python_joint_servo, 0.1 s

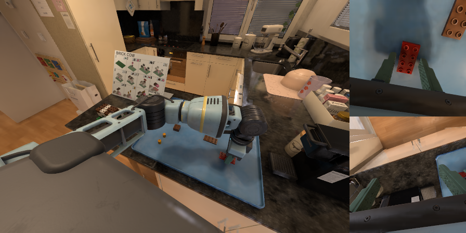R joints 4 118 45 135 128 -89 59, 289 -286 1168, 0 0 -100, 0 100 0, 110. L joints 96 6 -83 83 76 -94 -11, 472 -32 935, 0 1 -100, 100 4 0, 43. Torso joints 463. Base. Head 30 43. Camera 150 41 1386, 64 36 -68, 49 -87 0
right.servo_j([0.074, 2.056, 0.781, 2.350, 2.230, -1.550, 1.027])
right.gripper.move(0.110)
left.servo_j([1.682, 0.105, -1.452, 1.454, 1.334, -1.642, -0.199])
left.gripper.move(0.043)
torso.move(0.463)
base.move(0.000, 0.000, 0.000)
head.move(0.518, 0.750)

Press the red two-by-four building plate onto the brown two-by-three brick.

left.servo_j([1.672, 0.105, -1.458, 1.451, 1.324, -1.632, -0.201])
